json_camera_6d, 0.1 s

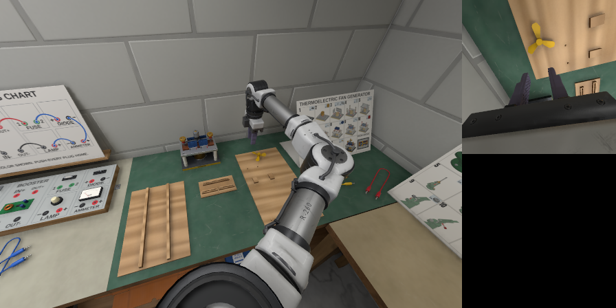R 94 -69 770, -1 72 69, 22 68 -70, 34. Base. Camera 593, 0 -72 -69
{"arm": {"position": [0.094, -0.069, 0.770], "rotation": [0.976, -0.148, 0.162, 0.219, 0.677, -0.702], "gripper": 0.034}, "base": [0.000, 0.000, 0.000]}

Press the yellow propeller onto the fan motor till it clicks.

{"arm": {"position": [0.122, -0.050, 0.789], "rotation": [0.969, -0.169, 0.177, 0.245, 0.672, -0.699], "gripper": 0.034}, "base": [0.000, 0.000, 0.000]}
